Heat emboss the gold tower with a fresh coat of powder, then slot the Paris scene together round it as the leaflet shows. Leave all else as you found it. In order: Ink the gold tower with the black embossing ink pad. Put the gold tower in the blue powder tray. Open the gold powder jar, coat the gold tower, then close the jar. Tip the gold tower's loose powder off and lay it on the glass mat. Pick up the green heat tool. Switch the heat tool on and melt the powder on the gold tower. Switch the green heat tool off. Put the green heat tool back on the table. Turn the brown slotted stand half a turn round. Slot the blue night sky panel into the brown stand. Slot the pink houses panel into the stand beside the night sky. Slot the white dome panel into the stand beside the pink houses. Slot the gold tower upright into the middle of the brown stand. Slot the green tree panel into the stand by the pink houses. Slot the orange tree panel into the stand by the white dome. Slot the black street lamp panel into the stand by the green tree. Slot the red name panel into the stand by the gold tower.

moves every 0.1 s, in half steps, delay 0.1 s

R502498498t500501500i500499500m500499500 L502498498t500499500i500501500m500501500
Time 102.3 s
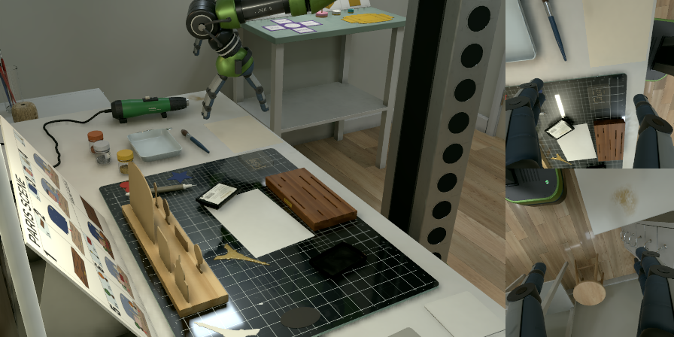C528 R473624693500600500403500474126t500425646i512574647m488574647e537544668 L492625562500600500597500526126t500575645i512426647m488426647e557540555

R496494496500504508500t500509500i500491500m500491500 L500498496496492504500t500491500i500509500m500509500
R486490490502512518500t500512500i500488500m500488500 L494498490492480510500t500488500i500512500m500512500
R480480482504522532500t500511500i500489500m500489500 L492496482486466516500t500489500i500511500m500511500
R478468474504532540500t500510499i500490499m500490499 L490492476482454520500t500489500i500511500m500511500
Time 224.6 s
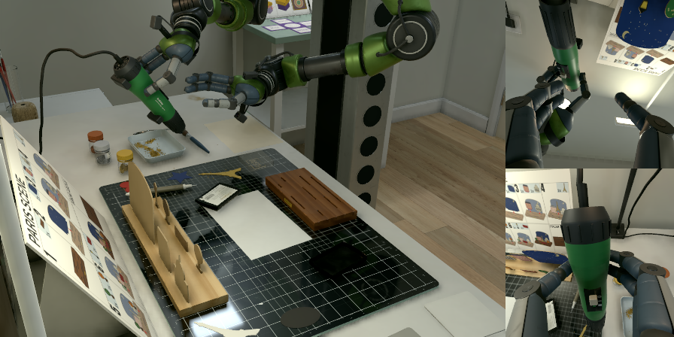C528 R446597523437559450438500578042t500471644i512531646m488529646e498580645 L474602529413488453546509412075t500546646i512454647m488455647e587572542

R527498442 L462494524484508502500
L460492510
R504496496 L464492500
L470492494498502500500
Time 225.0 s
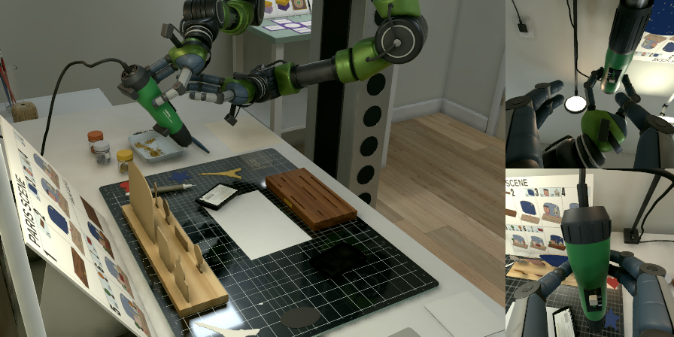C528 R451597510436556448437500578042t500471644i512531646m488529646e496578636 L467601533410481460541499409075t500546646i512454647m488455647e582575544

L482496496
R502496502500498500500
hold
hold
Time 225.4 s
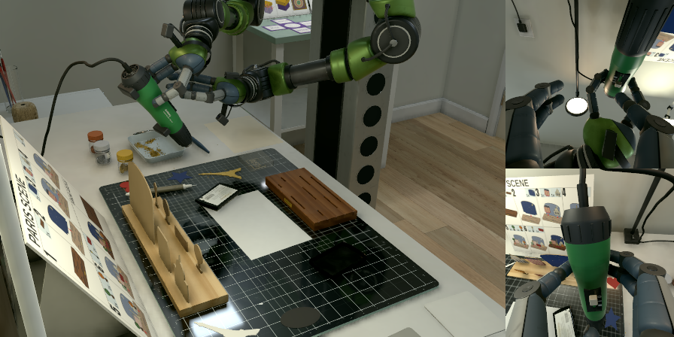C528 R451597510436556448436500577042t500471644i512531646m488529646e496578636 L463601532410481461540498409075t500546646i512454647m488455647e580575547

hold
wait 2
L500496504
R502496504m500475491 L500496506
hold
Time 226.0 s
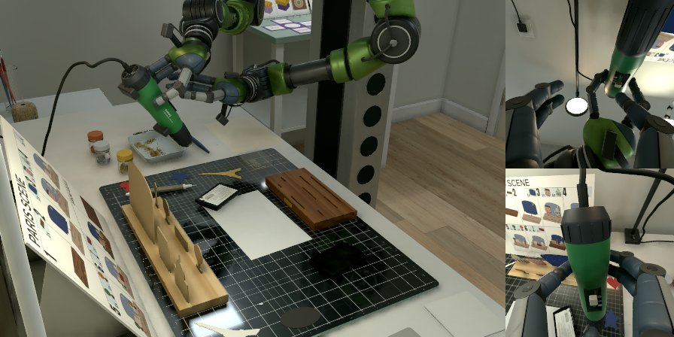C528 R451597510437557447436500577042t500471644i512531646m488529646e496578636 L463601532410481461540498409075t500546646i512454647m488455647e580575547

hold
R500498504
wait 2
L490492496498498500500
L478484490496498502500
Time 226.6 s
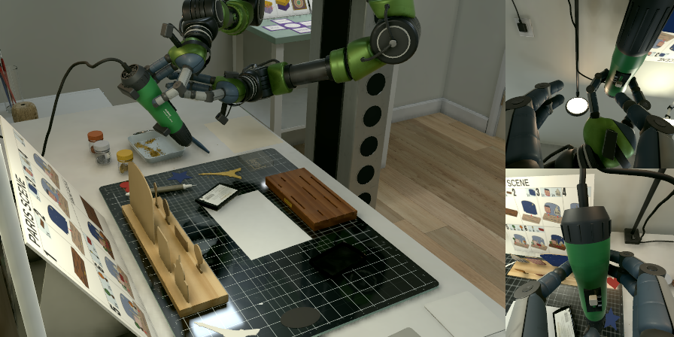C528 R451597510437557447436500577042t500471644i512531646m488528646e496578636 L463600533410481461540498409075t500546646i512454647m488455647e580575547

L468478484494496504500
L464476482494496504500
L466484482
L472492484
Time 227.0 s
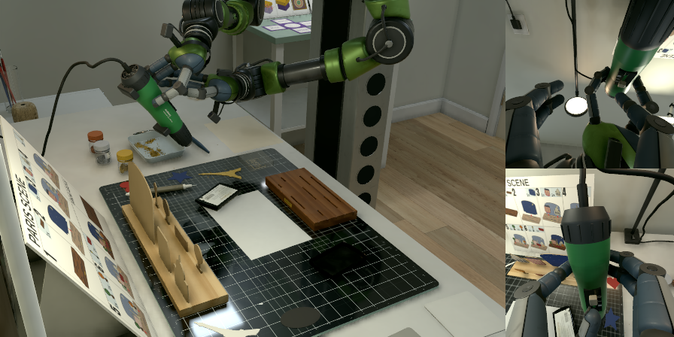C528 R451597510437557447436500577042t500471644i512531646m488528646e496578636 L458598530411479460542496409075t500546646i512454647m488455647e577577550

L484506490498500500500
L494512496
L502516502
L506516506
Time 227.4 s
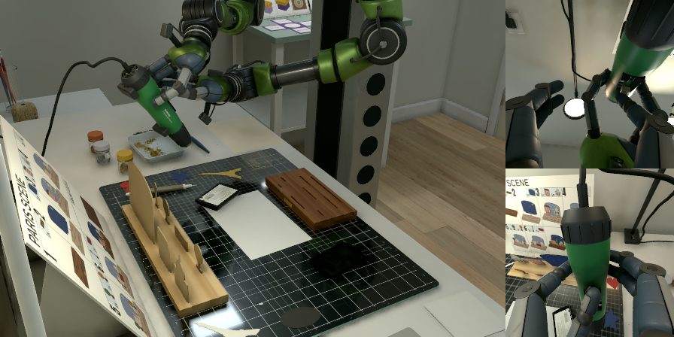C528 R451597510437557447436500577042t500471644i512531646m488528646e496578636 L454597528411478459543495410075t500546646i512454647m488455647e574577552

L508518508
L510518510
L510514508
L512510508t500500499
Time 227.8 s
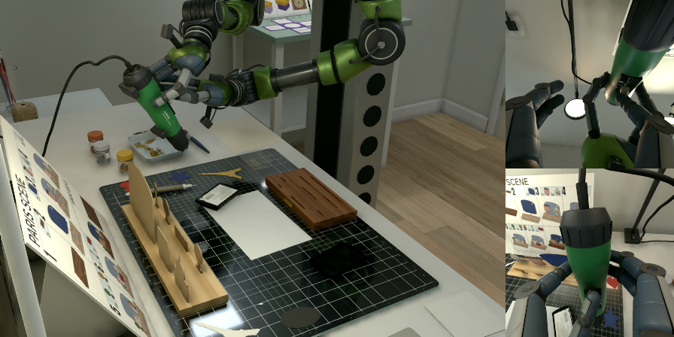C528 R451598510437557447436500577042t500471644i512531646m488529646e496579636 L455600528411477460543494410075t500547646i512454647m488455647e574578551

L516500512502500500500t500500499
L522494516
L532498520
L536504522
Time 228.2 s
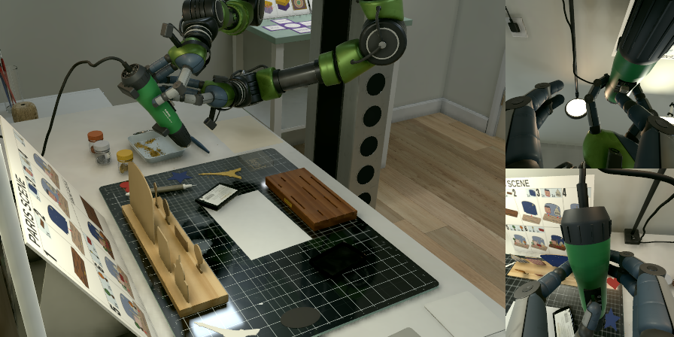C528 R451597510436556447436500577042t500471644i512531646m488528646e496578636 L457601530411478459543495410075t500547645i512454647m488455647e575577550

L528508516
Rt500527491 L516504510t500500501
hold
hold
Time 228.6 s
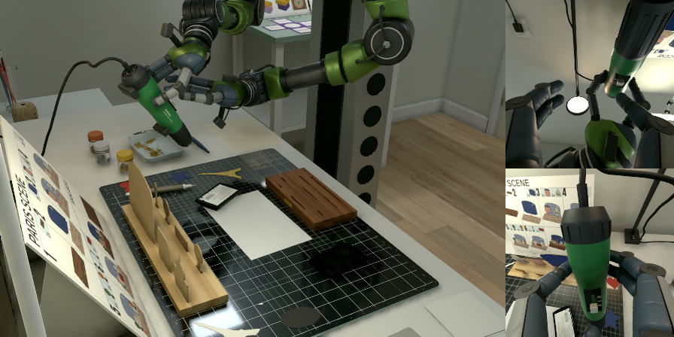C528 R451597510437556447436500577042t500471644i512531646m488528646e496578636 L462602533411478459543495410075t500547645i512454647m488455647e577576548

hold
hold
L522496506502498500500
L544496506504496500500
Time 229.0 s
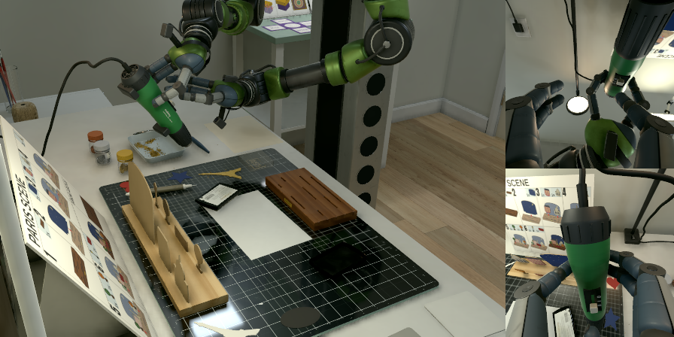C528 R451597510437557447436500577042t500471644i512531646m488528646e496578636 L462602533411478459543495410075t500547646i512454647m488455647e577576548

L566496493510492500500
L578496471516486500500
L585496437526478500500
L583498409532470500500
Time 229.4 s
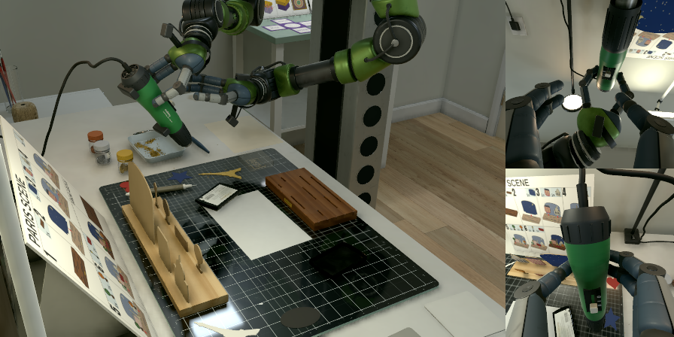C528 R451597510437557447436500577042t500471644i512531646m488528646e496578636 L471602531413480454547500411075t500547646i512454647m488455647e583574543

L575500387536460502500
R502496504 L565504381538454506500
R504496508498498502500 L553506378538450512500
R508496514494494504500 L543512376536446518500
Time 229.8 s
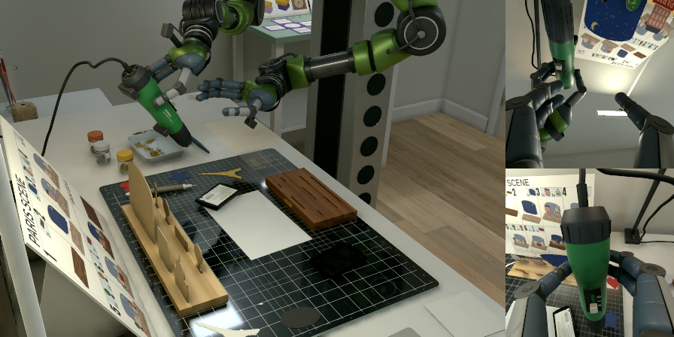C528 R451597510437557447436500577042t500471644i512530646m488528646e496578636 L485602513425491435563517425075t500547646i512454647m488455647e593570548

R516500522490486506500 L533514372534444522500
R522500532484478508500 L527518368532444524500
R528502544478470512500 L525520362530448528500
R532502552474466516500 L525522356530450532500
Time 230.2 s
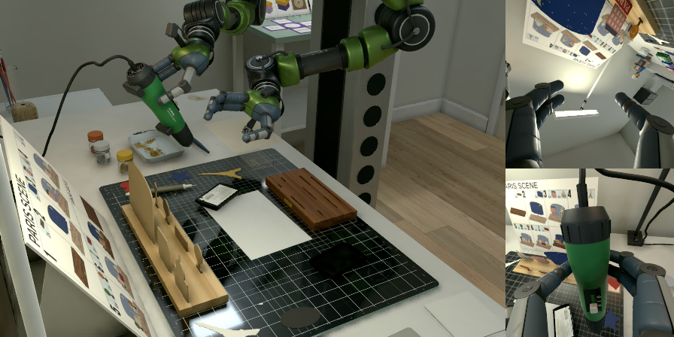C528 R453597513439552440431502572042t500471644i512530646m488528646e498579642 L492605490450499413579539453075t500547646i512454647m488455647e587573563

R535502556472462518500 L525522352528452534500
R535502556472462518500 L525522350526454534500
R537502554470460518500 L525522350522458534500
R537502554470460518500 L525522356520462534500
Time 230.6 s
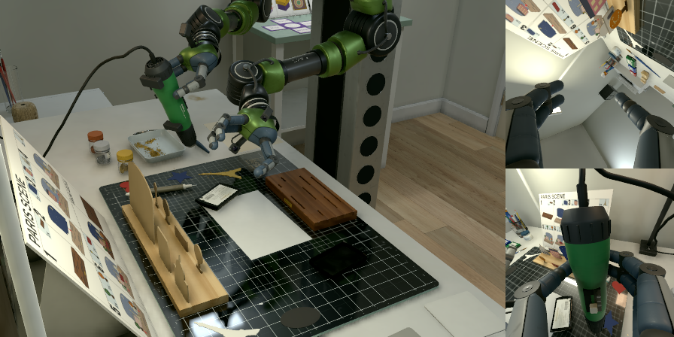C528 R459598522450536421417505555042t500471645i512530646m488528646e502580656 L497609465476507403578560484075t500547646i512454647m488455647e569578567

R537502554468460518500 L523518372516470530500
R537500554468460516500 L519514396512476524500
R536504550470462516500 L513506434508486516500
R534510546474466516500 L506502468
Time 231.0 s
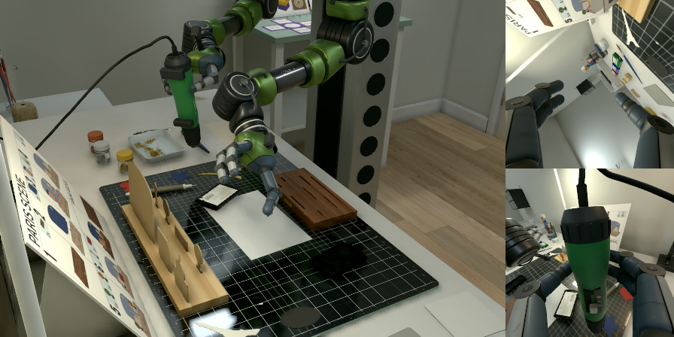C528 R466598530468517407406505533042t500471645i512530646m488528646e506579665 L502613442493513401567574505075t500547646i512454647m488455647e554580558

R526520536478474512500
R520532528484480510500
R512540516490488506500
R506540508
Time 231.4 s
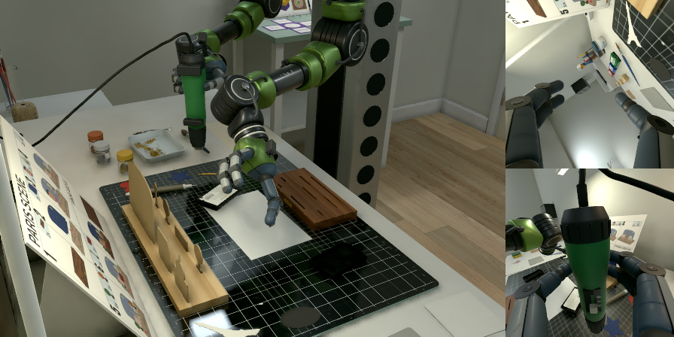C528 R471601537484502401401501516042t500471645i512530646m488528646e508579665 L503614438495515401564576508075t500547646i512454647m488455647e551580555

R504528502
hold
hold
hold
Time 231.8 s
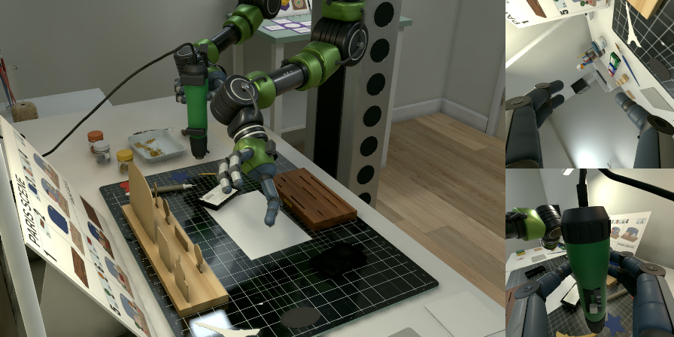C528 R471607538486500401401500514042t500471645i512530646m488528646e507580663 L503614438495515401564576508075t500547646i512454647m488455647e551580555

hold
hold
hold
hold
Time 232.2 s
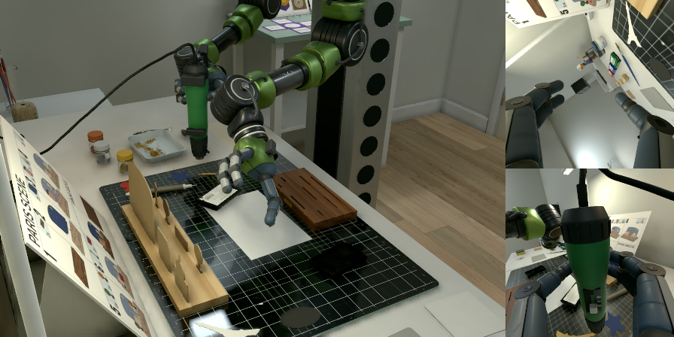C528 R471607538486500401401500514042t500471645i512530646m488528646e507580663 L503614438495515401564576508075t500547646i512454647m488455647e551580555

hold
Rm500475490
hold
hold
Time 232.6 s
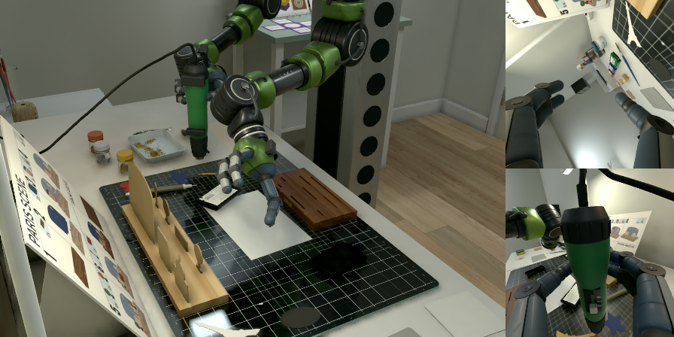C528 R471607538486500401401500514042t500471645i512530646m488528646e507580663 L503614438495515401564576508075t500547646i512454647m488455647e551580555

hold
hold
hold
hold
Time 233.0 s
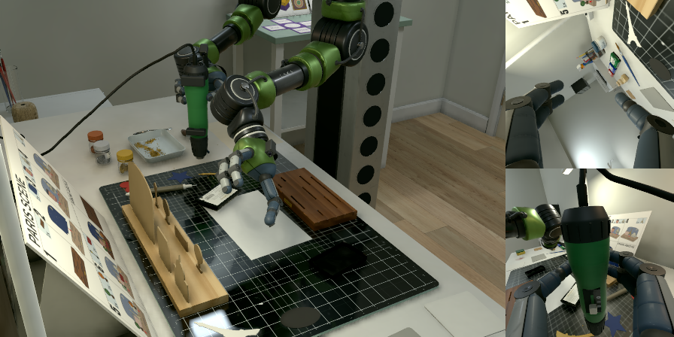C528 R471607538486500401401500514042t500470645i512530646m488528645e507580663 L503614438495515401564576508075t500547646i512454647m488455647e551580555

hold
R500496500
hold
hold
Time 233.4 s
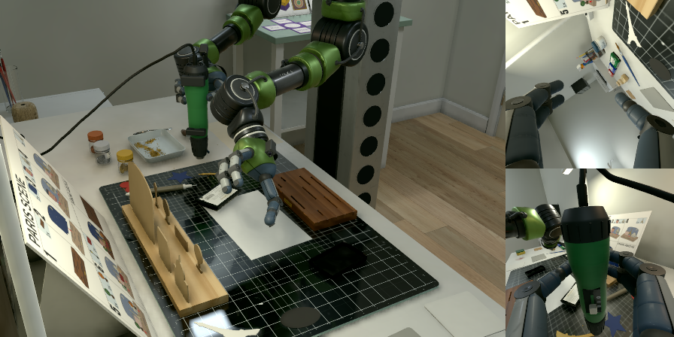C528 R471607538486500401401500514042t500470645i512530646m488528645e507580663 L503614438495515401564576508075t500547646i512454647m488455647e551580555

R502496500
hold
hold
R502498500
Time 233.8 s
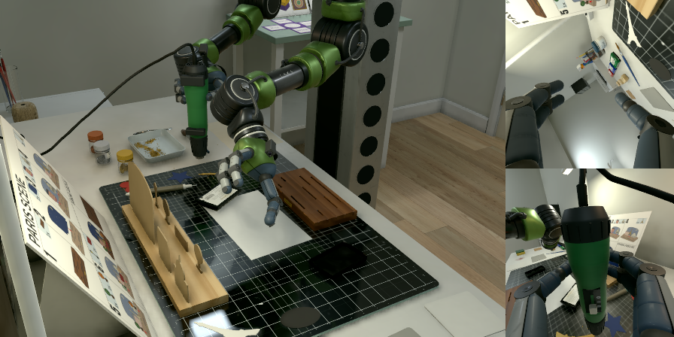C528 R471607537486500401401500514042t500470645i512530646m488528645e507580663 L503614438495515401564576508075t500547646i512454647m488455647e551580555

R504498500
R506498500
R508498502
hold
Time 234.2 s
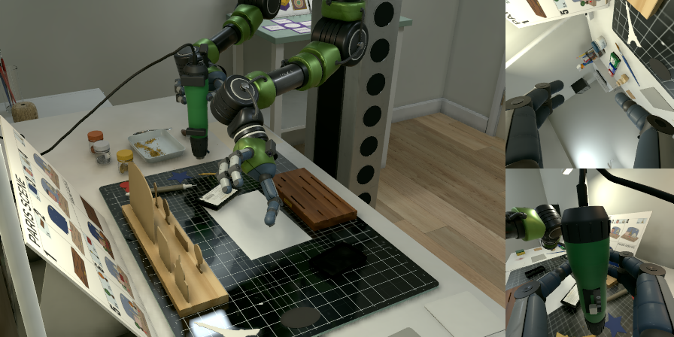C528 R472607537486500401401500514042t500470645i512530646m488528645e507580663 L503614438495515401564576508075t500547646i512454647m488455647e551580555

R508496502
R506496502
R508498502500498500500
R506498502
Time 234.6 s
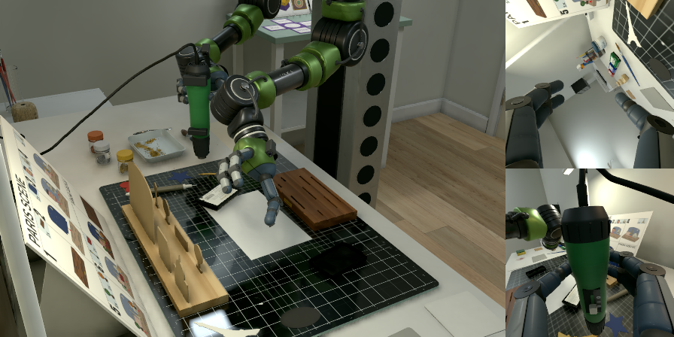C528 R473607537486500401401500514042t500470645i512530646m488528645e507580664 L503614438495515401564576508075t500547646i512454647m488455647e551580555

R508498502
hold
R508498502
hold
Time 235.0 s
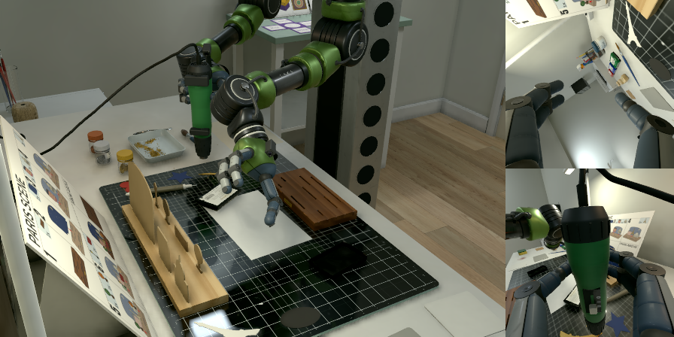C528 R474607537487500401401500513042t500470645i512530646m488528645e507579664 L503614438495515401564576508075t500547646i512454647m488455647e551580555

R508498502
R508498502
R508498502
R506496502
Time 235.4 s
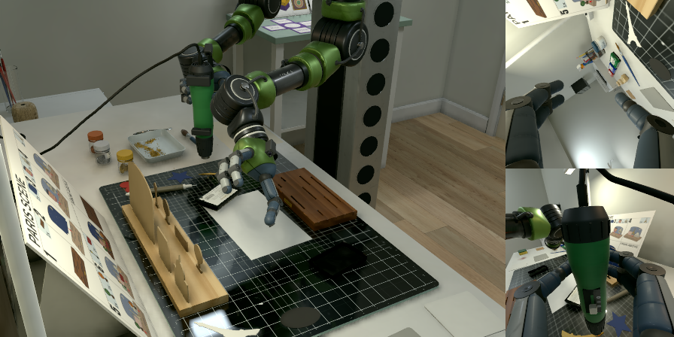C528 R475607537487500401401500513042t500470645i512530646m488528645e508579665 L503614438495515401564576508075t500547646i512454647m488455647e551580555

R506496502
R506498502
R508498502
R508498502
